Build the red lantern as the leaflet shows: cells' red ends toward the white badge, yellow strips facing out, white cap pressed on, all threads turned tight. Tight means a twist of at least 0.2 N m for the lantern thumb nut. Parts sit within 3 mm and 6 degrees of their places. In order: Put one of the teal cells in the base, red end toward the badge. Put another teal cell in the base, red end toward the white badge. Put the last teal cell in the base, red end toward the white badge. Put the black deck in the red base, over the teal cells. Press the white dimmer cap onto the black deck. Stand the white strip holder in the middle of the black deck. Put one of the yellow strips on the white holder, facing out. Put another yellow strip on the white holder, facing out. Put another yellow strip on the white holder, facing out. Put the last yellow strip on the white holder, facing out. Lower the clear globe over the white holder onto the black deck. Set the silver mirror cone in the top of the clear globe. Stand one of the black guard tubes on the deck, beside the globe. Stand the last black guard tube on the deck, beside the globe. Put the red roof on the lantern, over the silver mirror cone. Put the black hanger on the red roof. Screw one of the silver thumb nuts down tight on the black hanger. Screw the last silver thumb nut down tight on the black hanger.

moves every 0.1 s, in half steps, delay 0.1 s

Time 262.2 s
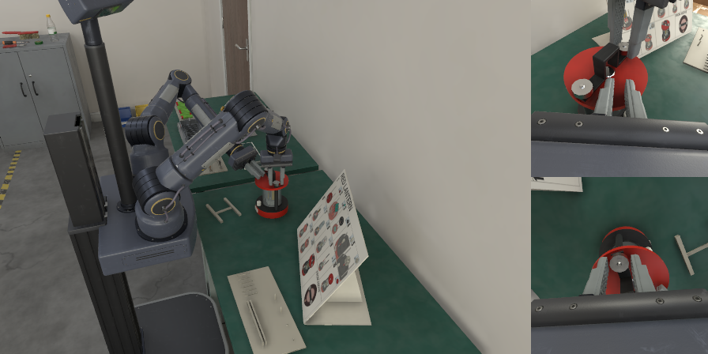C532 R506706569500600499402500480030e485608504 L493707582568541439433500426014e406644667

R499498498500386500500
R499498498502408499492
R499500498502456499500
hold
R499500498500500500492
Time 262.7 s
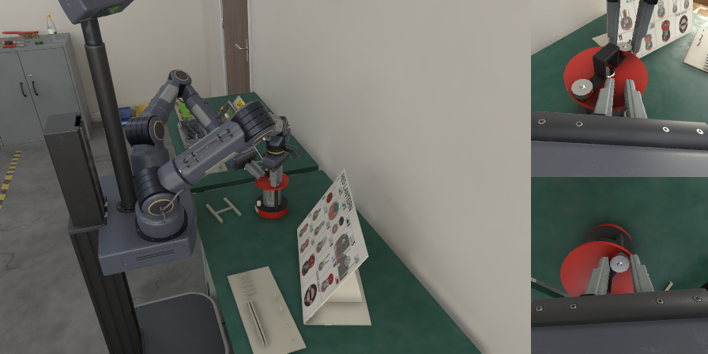C532 R506706569501600500449501414023e489613500 L493707582568541439433500426014e406644667

hold
R499500498500500500492
R499500498500526500500
R499500498500572500500
R499500498501604502500
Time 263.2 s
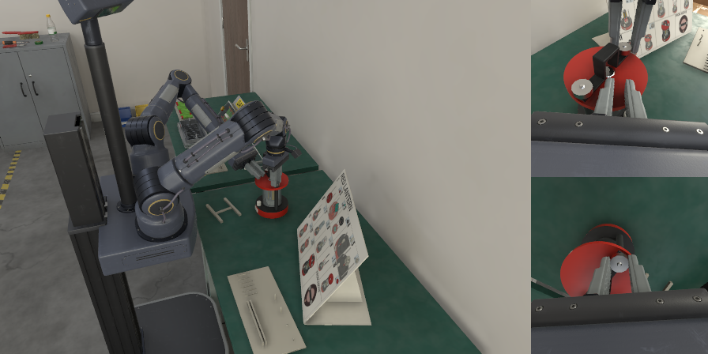C532 R506706569501600500443501418023e489612501 L493707582568541439433500426014e406644667

R499500498501616502500
R499500498498616501500e485484519
R499500498498618501500
R499500498501618502500
R499500498501614502500
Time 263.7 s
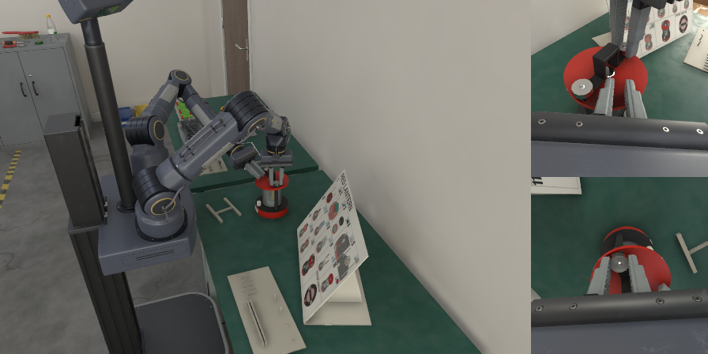C532 R506706569500600500400500506023e484607506 L493707582568541439433500426014e406644667

R499500498501614502500
R497500500498616501500
R497500500498618501500
R497500500501614502500
R497500500500616500500e480488520
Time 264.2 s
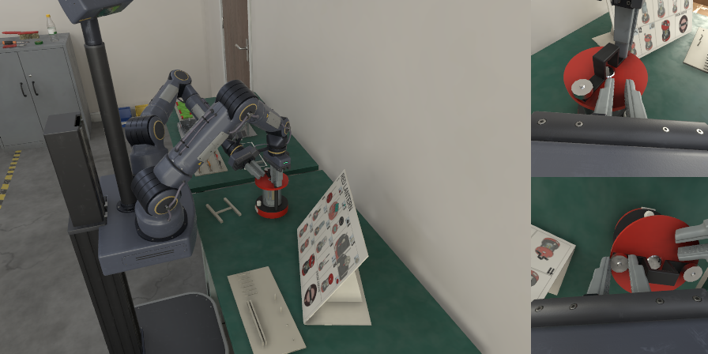C532 R507706569499600500456500590023e477602512 L493707582568541439433500426014e406644667

R497500500500618500500
R497500500501614502500
R497500500501616502500
R497500500500616500500
R497500500500616500500
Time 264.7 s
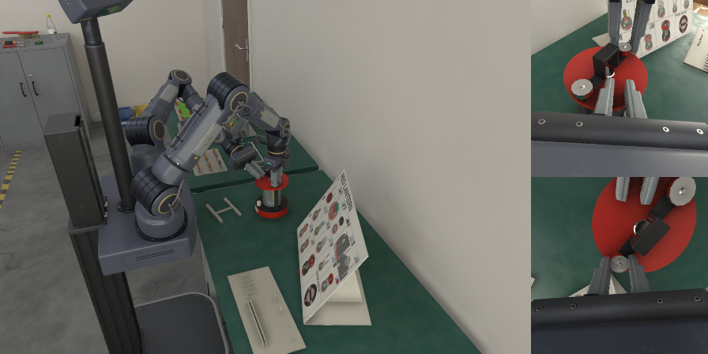C532 R507706568499600501559500581023e471599518 L493707582568541439433500426014e406644667

R497500500500616500500
R497500500500616500500
R497500500500616500500
R497500500501616502500
R497500500501590502500
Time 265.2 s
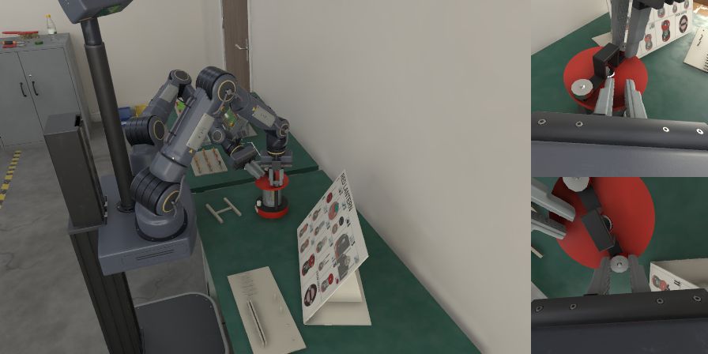C532 R506706568500600501599500488023e462597527 L493707582568541439433500426014e406644667

R497500500500546500500
hold
hold
R497500500500498500510
R497500500500498500507
